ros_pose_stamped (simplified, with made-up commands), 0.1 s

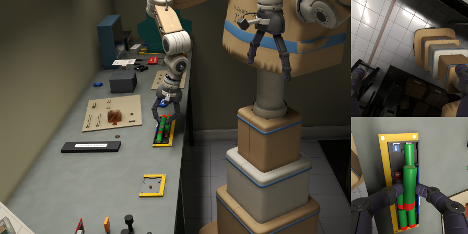R 393 -118 70, 23 -17 -96, 79 -55 28, 12, tips 0 -15 145, 0 14 146. L 260 306 374, 0 0 -100, 0 -100 0, 126, tips 0 75 146, 0 -74 147. Base. Camera 853 1050 730, -35 -81 -46, -90 43 -8
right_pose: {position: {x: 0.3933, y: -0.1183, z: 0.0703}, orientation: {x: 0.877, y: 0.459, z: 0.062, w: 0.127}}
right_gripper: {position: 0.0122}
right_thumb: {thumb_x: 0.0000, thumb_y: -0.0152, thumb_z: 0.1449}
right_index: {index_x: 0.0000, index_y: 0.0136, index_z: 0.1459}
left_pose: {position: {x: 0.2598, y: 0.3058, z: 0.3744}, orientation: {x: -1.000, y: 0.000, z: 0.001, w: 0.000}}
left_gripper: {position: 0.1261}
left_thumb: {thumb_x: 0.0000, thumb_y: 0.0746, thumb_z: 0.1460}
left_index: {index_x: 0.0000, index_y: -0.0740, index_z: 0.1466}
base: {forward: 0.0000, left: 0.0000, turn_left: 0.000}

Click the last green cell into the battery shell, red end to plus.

right_pose: {position: {x: 0.4010, y: -0.0936, z: 0.0501}, orientation: {x: 0.859, y: 0.490, z: 0.075, w: 0.128}}
right_gripper: {position: 0.0005}
right_thumb: {thumb_x: 0.0000, thumb_y: 0.0004, thumb_z: 0.1379}
right_index: {index_x: 0.0000, index_y: -0.0099, index_z: 0.1343}
left_pose: {position: {x: 0.2600, y: 0.3064, z: 0.3741}, orientation: {x: -1.000, y: 0.000, z: 0.000, w: 0.000}}
base: {forward: 0.0000, left: 0.0001, turn_left: 0.000}
